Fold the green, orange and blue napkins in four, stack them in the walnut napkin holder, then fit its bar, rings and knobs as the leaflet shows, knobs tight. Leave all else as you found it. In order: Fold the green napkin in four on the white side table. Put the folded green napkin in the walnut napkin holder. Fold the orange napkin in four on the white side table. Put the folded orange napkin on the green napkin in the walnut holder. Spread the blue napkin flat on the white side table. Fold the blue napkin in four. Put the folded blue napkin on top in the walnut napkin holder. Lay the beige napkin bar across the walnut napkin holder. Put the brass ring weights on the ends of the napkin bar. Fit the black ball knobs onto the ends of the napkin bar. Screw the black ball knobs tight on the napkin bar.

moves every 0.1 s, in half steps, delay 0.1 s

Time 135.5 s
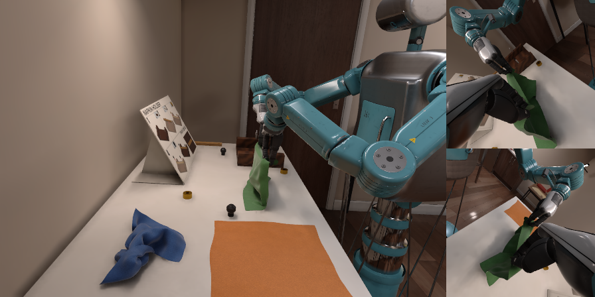C518 R540569496500600500493500400000t516538624i517550625m504547625e587544566 L540571455500600500508500400000t514464625i520450625m503452626e583549382

R460432500501504508500 L456422502499504508500
R452432499501502512500 L450426501499502512500
R445432503500500516500 L444428500500502516500
R440432502500500520500 L440432500500500518500
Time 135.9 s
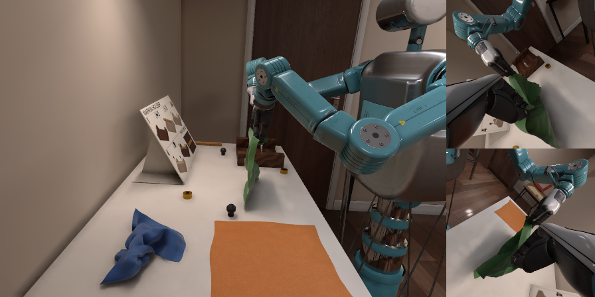C518 R532554496495600500491500400000t516538624i517550625m504547624e581535563 L531554455494600500505500400000t514464625i520450625m503452626e575539387

R438434500500500520500 L440434502500500520500
R438440500500500520500 L438440502500500520500
R436450502500500520500 L434450500500500520500
R432464501500500520500 L430464499500500520500
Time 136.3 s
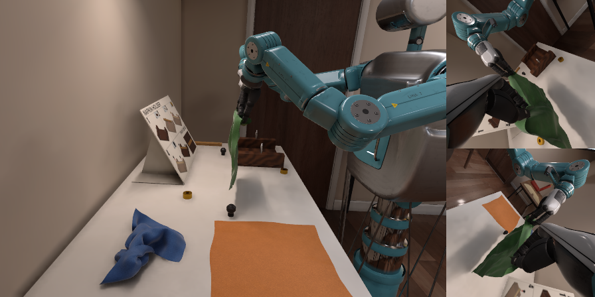C518 R518540496481598500491499400000t516538624i517550625m504547624e575526558 L517540456481598501504501400000t514464625i520450625m503452626e570528392

R430476501500502520500 L430474501500500520500
R434486502500502518500 L436486502500500518500
R444494500501500514500 L444494500500498516500
R458498500501500510500 L458498502501498512500
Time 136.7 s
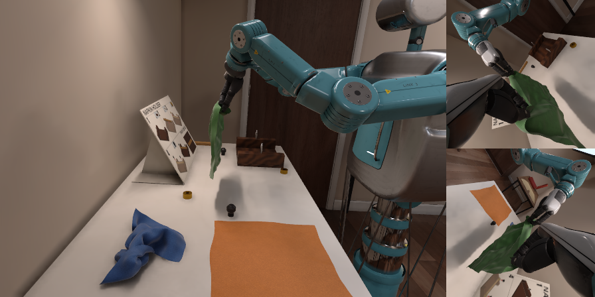C518 R501533497467594501491497400000t516538624i517550625m504547624e571519550 L500533456467594501504502400000t514464625i520450625m503452626e567519399

R474500501501500508500 L472498501
R488498501 L488500501500500504500
hold
hold
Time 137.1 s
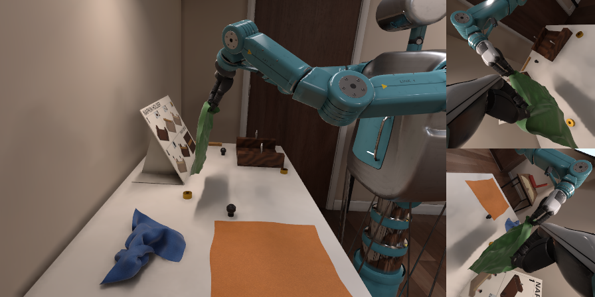C518 R496533497463593501491498400000t516538624i517550625m504547624e571517549 L495533456463593501504502400000t514464625i520450625m503452626e566518401

hold
hold
R500500500
hold
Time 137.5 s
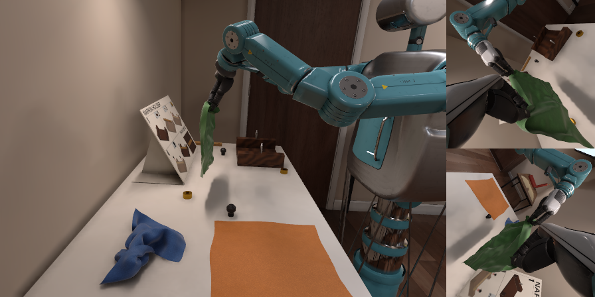C518 R496533497462593501491498400000t516538624i517550625m504547624e571517549 L495533456462593501504502400000t514464625i520450625m503452626e567518400

hold
hold
hold
hold
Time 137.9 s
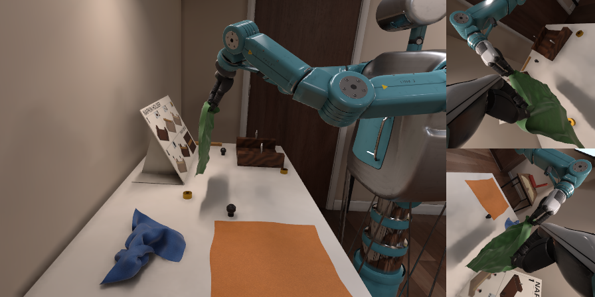C518 R496533497463593501491498400000t516538624i517550625m504547624e571517549 L495533456462593501504502400000t514464625i520450625m503452626e567518400

hold
hold
hold
hold
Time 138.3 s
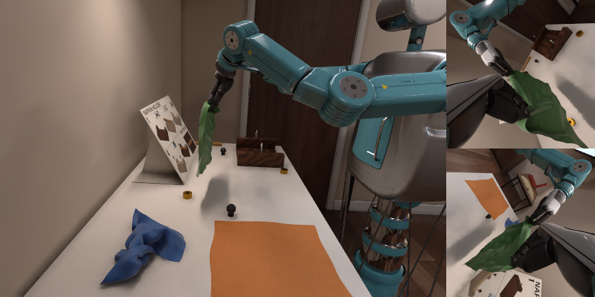C518 R496533497463593501491498400000t516538624i517550625m504547624e571517549 L495533456462593501504502400000t514464625i520450625m503452626e567518400

hold
hold
hold
hold
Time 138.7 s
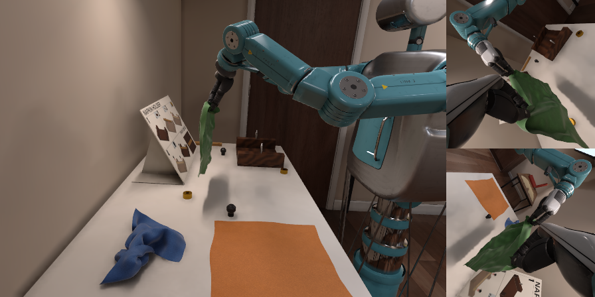C518 R496533497463593501491498400000t516538624i517550625m504547624e571517549 L495533456462593501504502400000t514464625i520450625m503452626e567518400

hold
hold
hold
hold
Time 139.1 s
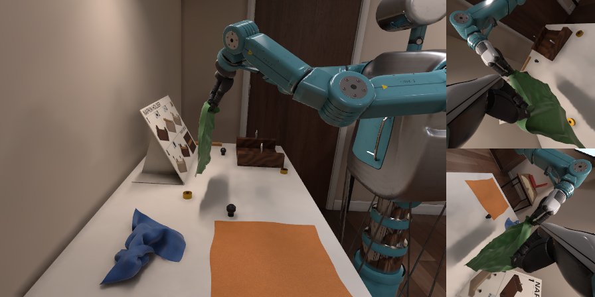C518 R496533497463593501491498400000t516538624i517550625m504547624e571517549 L495533456462593501504502400000t514464625i520450625m503452626e567518400

hold
hold
hold
hold
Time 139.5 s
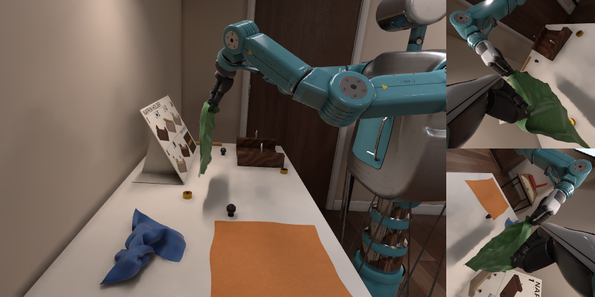C518 R496533497463593501491498400000t516538624i517550625m504547624e571517549 L495533456462593501504502400000t514464625i520450625m503452626e567518400

R502508504 L501506506
R505516511498502500500 L503514512500502500500
R512528521 L504528522
R517538530498504500500e518530542 L507540529498504500500
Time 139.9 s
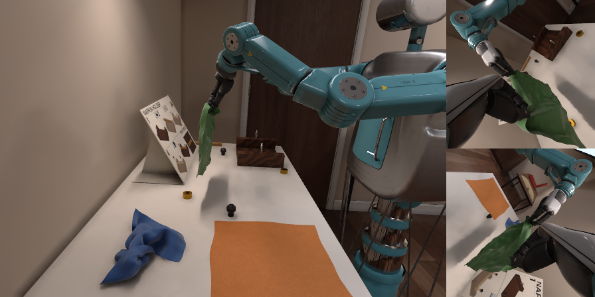C518 R497535498463593501491497400000t516538624i517550625m504547624e571519550 L495534457462593501504503400000t514464625i520450625m503452626e567519401

R523550532 L515550532
R529558531498502500500 L521556530500504500500
R538560522498502498500 L532560523500502498500
R545558514500502496500 L541560514
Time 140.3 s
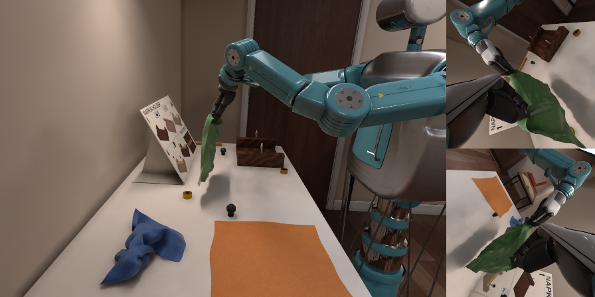C518 R502545504462593501489496401000t516538624i517550625m504547624e577527559 L498545464463593501501502400000t514464625i520450625m503452626e568526402

R554554507501500494500 L552556507498500496500
R558552502501500494500 L558552502499500492500
R562550500499500492500 L562550500501502490500e523540466
R562552500499500490500 L562550498501502490500
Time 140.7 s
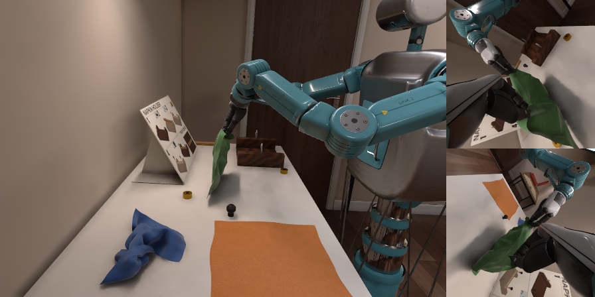C518 R515558506466594501487497401000t516538624i517550625m504547624e586538569 L511558466466594501501501400000t514464625i520450625m503452626e573539396

R562552500501500490500 L562552498501500490500
R562552500501500490500 L562554500499500490500
R560554498499500490500 L560554500499500490500
R558556500499500488500 L559554498499500490500
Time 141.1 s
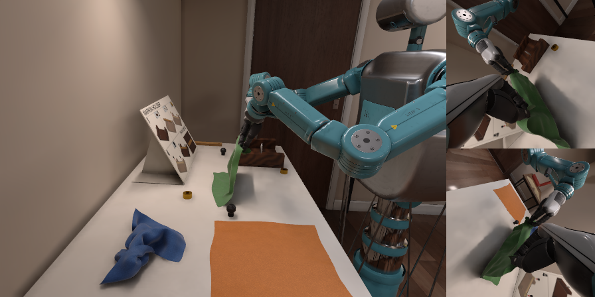C518 R527568506472596501487497401000t516538624i517550625m504547624e592543573 L523568465472596501501501400000t514464625i520450625m503452626e578545391

R558556500499498488500 L559556498501500488500
R558556500499498488500 L558556500501500488500
R558558500499500488500 L558558500499500488500
R556558500499500488500 L556558500499500488500
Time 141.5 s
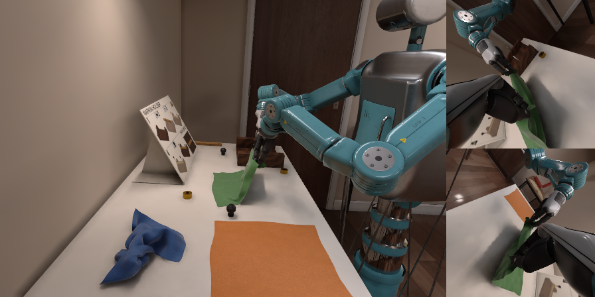C518 R540580505480598500488498401000t516538624i517550625m504547624e600548577 L536580465479598501501501400000t514464625i520450625m503452626e585553387

R556558500501500486500 L556558500499500486500
R557558498501500486500 L556558500499502486500
R554556499499500486500 L555556497499500486500
R552554501499500486500 L552554499499500486500
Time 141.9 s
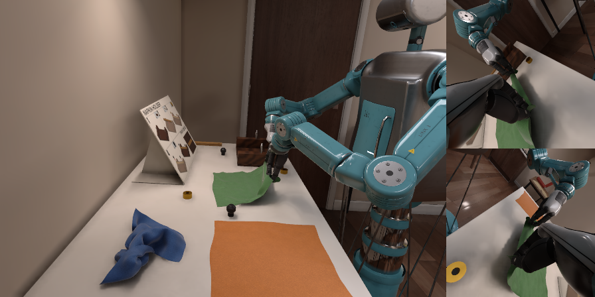C518 R552592505489599500487499401000t516538624i517550625m504547624e607552579 L548592465489599500501500400000t514464625i520450625m503452626e591559384

R546546499499500488500 L546548501501500488500
R538538498499500490500 L536542500501500490500
R526528501501500492500 L526532499501500492500
R518520502 L518524498502500496500
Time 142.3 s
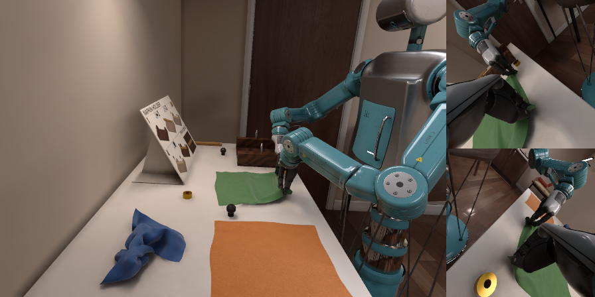C518 R562602505498600500487499401000t516538624i517550625m504547624e613555581 L559603464498600500501500400000t514464625i520450625m503452626e597564383

R510510501500500498500 L510516499502500498500
R504504498 L504510498
hold
hold
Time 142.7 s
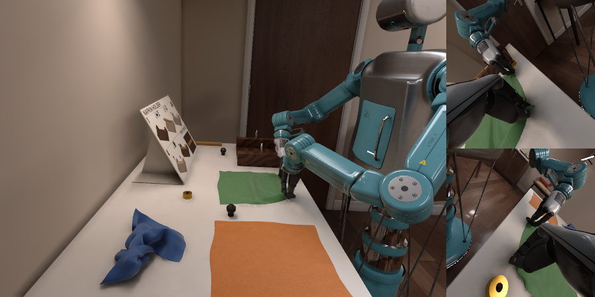C518 R565605505500600500487500401000t516538624i517550625m504547624e614556581 L561606464500600502501502400000t514464625i520450625m503452626e600565382

R500500500
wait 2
Rt500513495i503488495m501498498 L502506498t502481493i500509496m501505497
Rt500501499i503499499m500510501 L502506496t502495497i501496500m501493499
Rt499486500i502518501m500522502 L501506492t501512500i501481501m500482501
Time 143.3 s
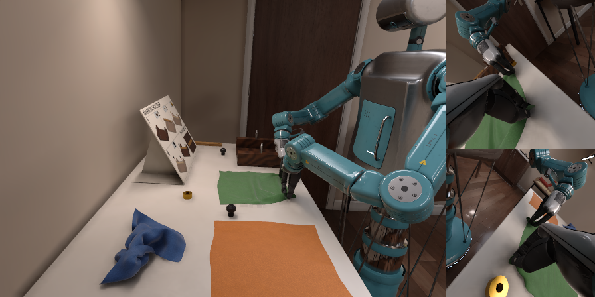C518 R565605505500600500487500401000t517538624i519550625m504547624e614556581 L561606464500600502501502400000t514464625i520449625m503451626e600565382

Rt498479501i501525500m500526502 L501506490t501520500i501476500m500471502
Rt499478501i501525500m500518500 L501504490t500523500i500479499m501476499
Rt499488500m500512499 L501506488t500513499i500479498m501480498
Ri500505500 L499506488t500508499i500491499m502487497
